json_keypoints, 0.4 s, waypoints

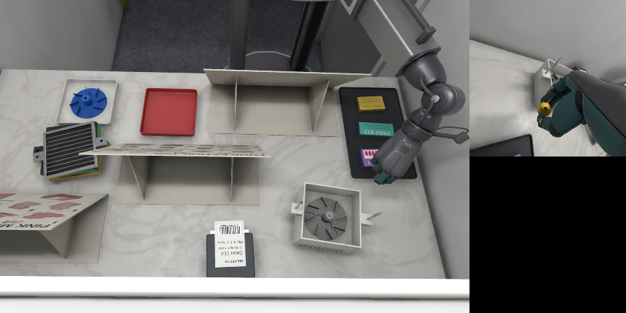R 763 150 138, 0 0 -100, 78 -63 0, 19, tips 15 29 122, 24 62 123, 6 63 123, -8 29 64, -17 31 56. Base. Camera 1032 -267 902, -40 4 -92, 3 100 3
{"arm": {"points": [762.1, 150.2, 257.7, 747.5, 162.1, 137.6, 777.6, 137.6, 137.8], "thumb": [14.6, 28.6, 121.6], "index": [23.5, 62.2, 122.5], "middle": [5.7, 62.6, 122.8], "ring": [-8.2, 28.8, 64.1], "little": [-17.0, 30.9, 56.1]}, "base": [0.0, 0.0, 0.000]}

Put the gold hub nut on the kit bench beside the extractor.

{"arm": {"points": [788.3, 182.4, 182.9, 781.1, 191.0, 62.9, 796.2, 172.3, 63.0], "thumb": [15.7, 42.4, 117.3], "index": [22.4, 55.8, 120.9], "middle": [5.6, 54.8, 119.8], "ring": [-8.6, 29.2, 62.6], "little": [-16.2, 30.9, 57.3]}}
